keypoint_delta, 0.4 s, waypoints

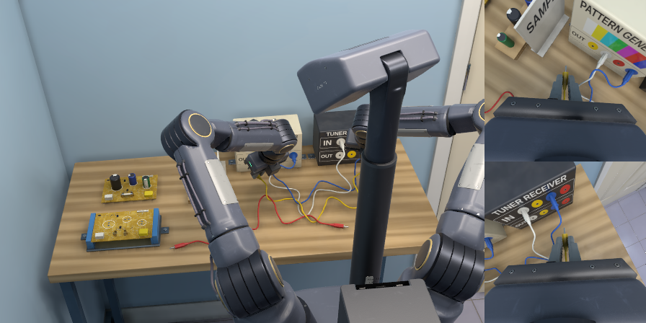R 310 1048 1355, 16 86 49, 95 0 -31, 11. L -3 1086 1341, -28 86 42, 84 1 54, 11. Base. Camera 1165, -3 61 79, 100 4 0

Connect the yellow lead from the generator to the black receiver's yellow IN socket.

R500505541465500498457500517 L481510531548500505549500531 B500500500
